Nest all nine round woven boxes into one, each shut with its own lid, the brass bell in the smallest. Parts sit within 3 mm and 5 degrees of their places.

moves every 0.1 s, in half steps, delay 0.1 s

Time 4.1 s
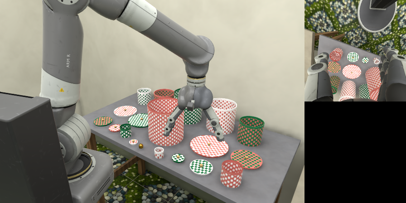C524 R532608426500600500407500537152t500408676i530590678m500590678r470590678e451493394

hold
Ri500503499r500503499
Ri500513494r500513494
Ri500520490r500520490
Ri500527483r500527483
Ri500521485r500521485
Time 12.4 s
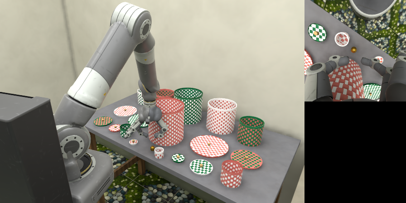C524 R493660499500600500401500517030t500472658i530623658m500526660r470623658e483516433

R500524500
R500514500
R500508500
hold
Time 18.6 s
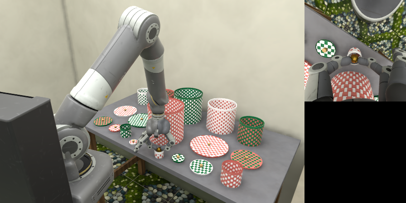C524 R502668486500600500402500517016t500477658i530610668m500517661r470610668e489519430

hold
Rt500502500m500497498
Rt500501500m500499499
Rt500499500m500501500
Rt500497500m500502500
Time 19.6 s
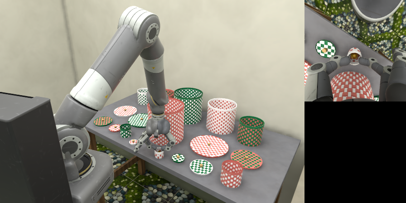C524 R502669486500600500402500518023t500474658i530610668m500520660r470610668e489519430

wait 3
Rt500499501m500501501
hold
hold
R500488500t500491500i500505496m500512500r500505496
R500474500t500483504i500510493m500522503r500510493
R498460499t500488503i500511492m500516502r500511492
R498456499t500494502i500508493m500507502r500508493
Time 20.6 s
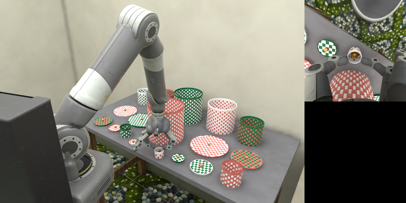C524 R502666486500600500402500518040t500466659i530615665m500530662r470615665e488517429

R500478500i500504496r500504496
R502502501500498500500t500501500i500503497m500499500r500503497
R502508501i500503498r500503498
R500504500
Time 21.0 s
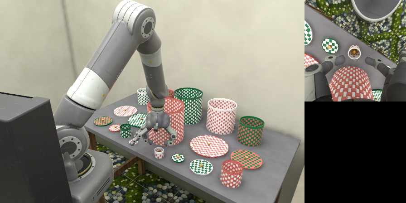C524 R502661486500600500401500517054t500461662i530623658m500537663r470623658e486515426

hold
hold
hold
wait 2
R500512500
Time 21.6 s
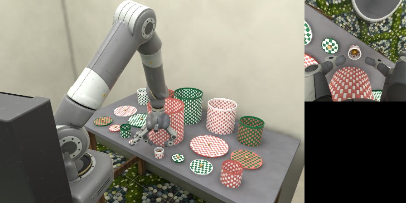C524 R502661486500600500401500517052t500462661i530625657m500537663r470625657e486515426

R498522499499502497500
R499524502
R500522500
R500522500
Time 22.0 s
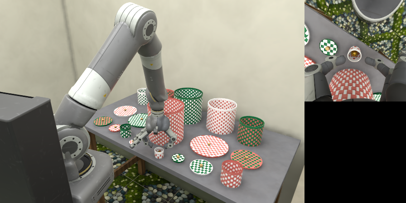C524 R502666486501600499402501518052t500462661i530625657m500537663r470625657e487517430

R500520500
R500512500
hold
hold
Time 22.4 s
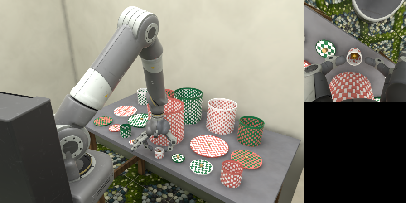C524 R502669486501600499402501518052t500462661i530625657m500537663r470625657e488519431

hold
Rt500504497m500495497
hold
Rm500495498
Rt500502499m500497499
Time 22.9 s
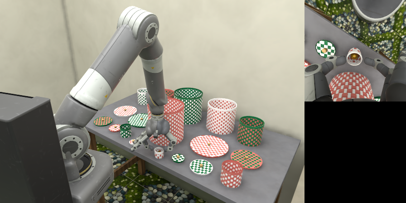C524 R502669486501600500402501518046t500464659i530625657m500534661r470625657e488519431

Rm500494500
Rt500502500
Rt500497501m500495500
Rm500495500
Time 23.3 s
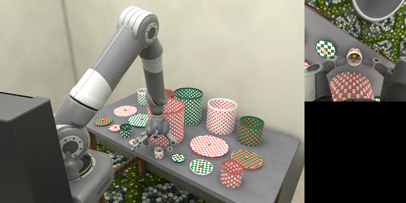C524 R502669486501600500402501518039t500466658i530625657m500528660r470625657e488519431

Rt500504499i500499501m500498498r500499501
Ri500496503m500498499r500496503
Ri500494505r500494505
Ri500494505r500494505
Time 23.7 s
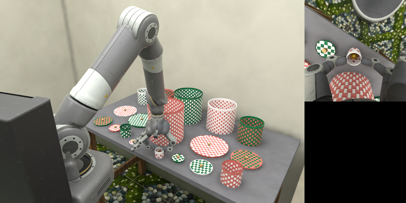C524 R502669486501600500402501518037t500466658i530622659m500526660r470622659e488519431

Ri500492506r500492506
hold
hold
R500488500i500496502m500497499r500496502
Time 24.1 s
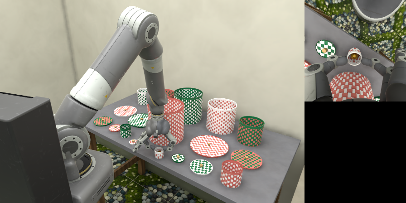C524 R502669486501600500402501518036t500467658i530614666m500527660r470614666e488519431

R500472500
R500454500
R496440505
R481428519
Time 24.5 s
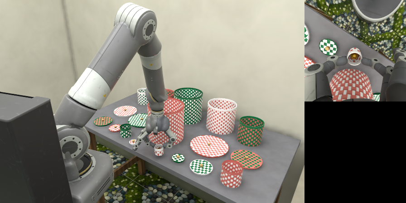C524 R502663486501600500402501518036t500467658i530610667m500527660r470610667e486516428

R468422534
R461418544499500502500
R458418547
R456420547
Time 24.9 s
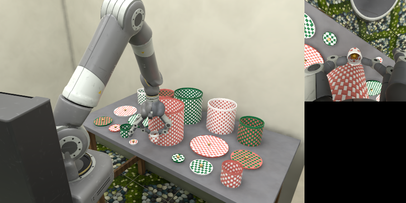C524 R495644494501600500402501517036t500467658i530610667m500527660r470610667e475507423

R457418549e470484495
R458418547e474486496
R455426549
R445452560
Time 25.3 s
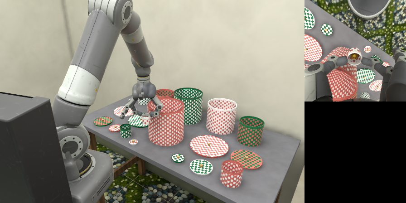C524 R485625505501600500402501517036t500467658i530610667m500527660r470610667e468503423

R437484572
R435514574
R438534568
R444554562
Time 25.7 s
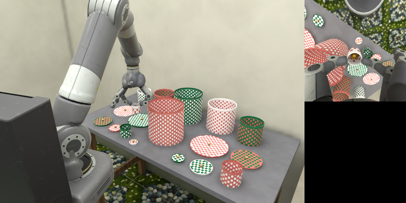C524 R471623520500600499402501518036t500467658i530610667m500527660r470610667e468509435

R448566557
R454570551
R461566542
R471556531
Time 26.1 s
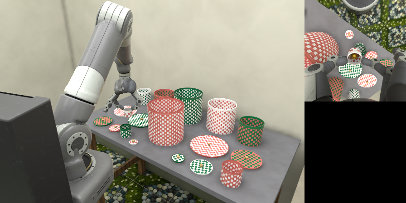C524 R460638532500600499402501518036t500467658i530610667m500527660r470610667e468519450

R483548520
R490544512
R494542506
R497534501
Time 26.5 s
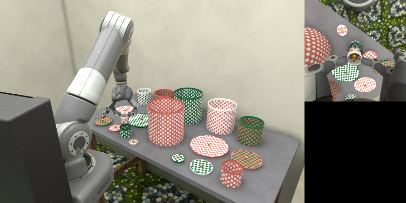C524 R456648537500600499402500518036t500467658i530610667m500527660r470610667e468525456

R500526500
R500516500
R500508500
R500502500
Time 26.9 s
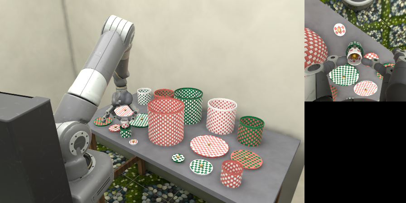C524 R456654537500600499402500518036t500467658i530610667m500527660r470610667e469527458

hold
hold
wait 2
R501512498
R503524499
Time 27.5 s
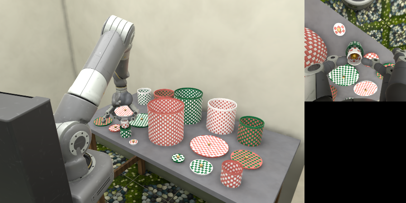C524 R456654537500600500402500517036t500467658i530610667m500527660r470610667e469527458

R503530499
R500530500
R500528500
R500524500
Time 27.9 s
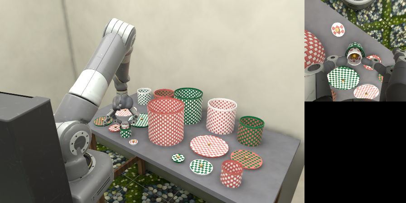C524 R456660537500600500402500517036t500467658i530610667m500527660r470610667e469530460

R500514500
hold
hold
R498500499t500501500
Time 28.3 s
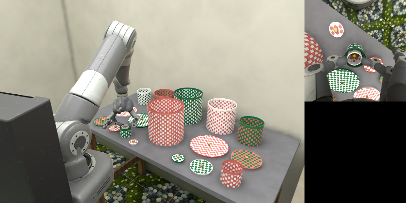C524 R456663537500600500402500518036t500467658i530610667m500527660r470610667e470531462

Rm500499500
Rt500499500m500501500
Rt500498500m500503500
Rt500496500m500504500
Rt500498500
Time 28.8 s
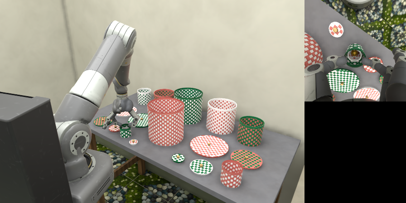C524 R456663537500600500402500517040t500465658i530610667m500529660r470610667e470531462

hold
hold
Rm500501500
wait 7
R500486500
R500472500
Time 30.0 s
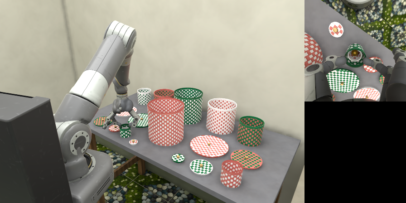C524 R456663537500600500402500517043t500464658i530610667m500531660r470610667e470531462

R501470498t500501500i500506496m500501500r500506496
R501476498i500509494r500509494
R502486501i500511492r500511492
Ri500508494r500508494
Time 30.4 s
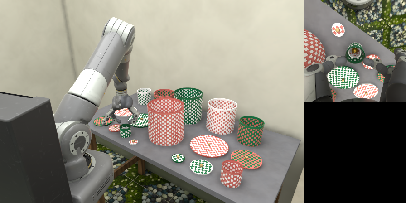C524 R456657537500600500402500517043t500465658i530617663m500532660r470617663e469528459

Ri500505496r500505496
R500500500i500503498r500503498
Rt500507504i500504497m500494503r500504497
Rm500502503
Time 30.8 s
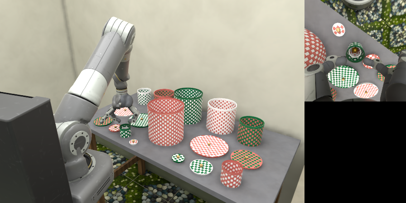C524 R456657536500600500402500517043t500465658i530624657m500532660r470624657e469528459

Rm500508503
Rt500502502i500502498m500511503r500502498
Rt500501502m500508503
Rt500500502m500505503
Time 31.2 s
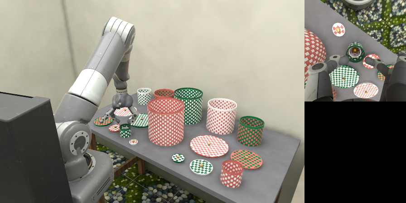C524 R456657536500600500402500517045t500471663i530625656m500540665r470625656e469528459

Rm500504503
Rm500504503
Rt500499501m500504503
Rt500499502m500504503
Rt500498503m500505503
Rt500497503m500505502
Rt500496504m500505502
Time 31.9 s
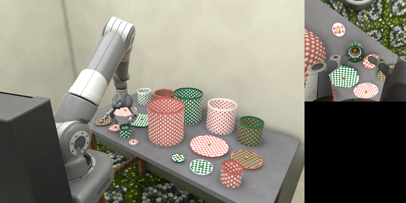C524 R456657536500600500402500517059t500468669i530626656m500550672r470626656e469528459

R500498500t500496504m500505502
R503486499t500495504m500505502e504496493
R503474497500504500500t500495504m500505502e504488487
R509480490500514500500t500495503m500505501
R516492482500524500500t500495502m500505501
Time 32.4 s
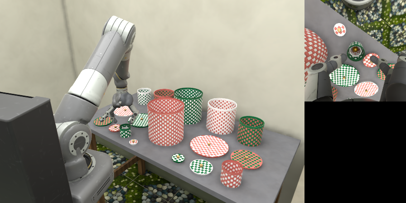C524 R457653536500600500402500520072t500461674i530626656m500557675r470626656e469526457

R522500476500532500500m500505501
R525500474500534500500t500498501m500504501
R526500472500536500500m500504501
R526500472500536500500m500504501
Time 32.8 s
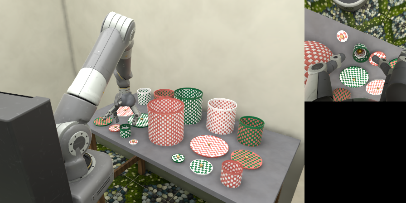C524 R462653531501600500410500544081t500458676i530626656m500562676r470626656e470522453

R526500472500536500500m500504501
R527498473500534500500m500504501
R522500476500530500500m500504501
R519504481500526500500m500505501
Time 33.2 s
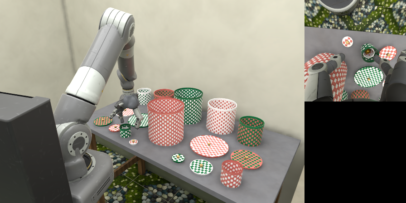C524 R467653525500600500425500566087t500457676i530626656m500568677r470626656e469519449

R509516490500514500500m500505501
R503524497m500505500
R501518498m500505500
Rm500505500
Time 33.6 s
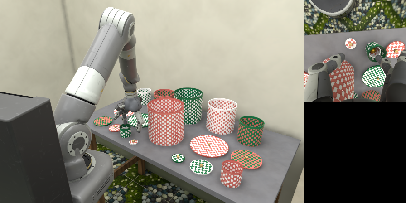C524 R469657523500600500432500573093t500457676i530626656m500574678r470626656e470520450

hold
hold
R499510502
R500520500
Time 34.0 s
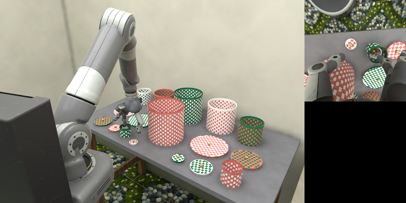C524 R469657523500600500432500573098t500457676i530626656m500579678r470626656e470521451

R500526500
R500526500
R500524500
R500520500500500500500
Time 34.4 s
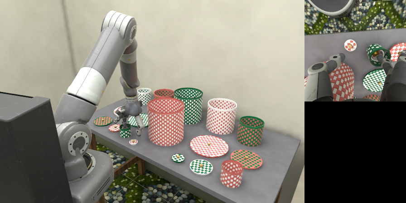C524 R469663523500600500432500573098t500457676i530626656m500579678r470626656e471524454

R499512504
R496502507
R495498509
R495500509
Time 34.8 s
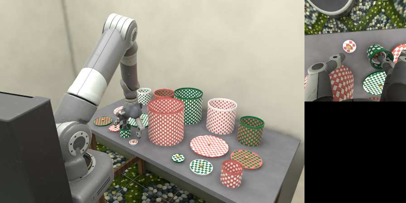C524 R469665523500600500432500573098t500457676i530626656m500579678r470626656e471525455

hold
R500498500
R503492497
R504484493
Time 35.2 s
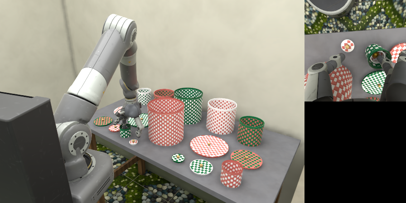C524 R468665524500600500432500573098t500457676i530626656m500579678r470626656e471525455

R502470494
R497460501
R483468522
R470482541
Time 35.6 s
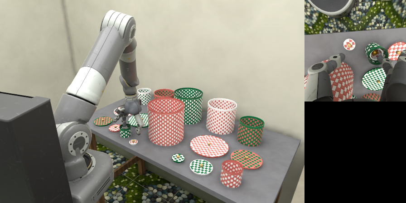C524 R468658524500600500432500573098t500457676i530626656m500579678r470626656e469521452

R469494538
R479498525
R490498512
R496500507
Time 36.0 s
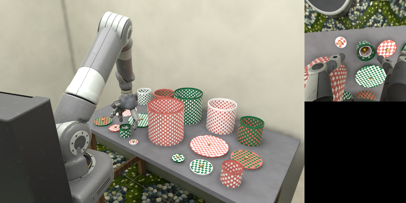C524 R463656531500600500432500573098t500457676i530626656m500579678r470626656e467524456

hold
hold
hold
hold
hold
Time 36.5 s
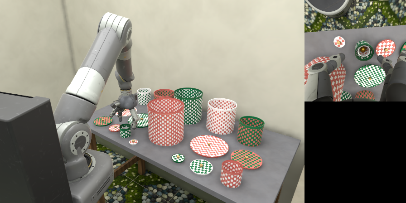C524 R462656532500600500432500573098t500457676i530626656m500579678r470626656e467524456

R500490500
R500480500
R500478500
R500482500
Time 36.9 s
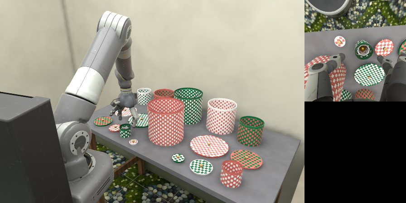C524 R462653532500600500432500573098t500457676i530626656m500579678r470626656e466522455

R500488500
R500494500
hold
hold
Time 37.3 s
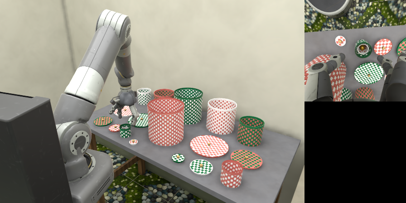C524 R462651532500600500432500573098t500457676i530626656m500579678r470626656e466521454

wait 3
Rt500472500i500499500m500492500r500499500
Rt500462500m500501500
Rt500457499i500501499m500509500r500501499
Rt500471499i500503497m500516500r500503497
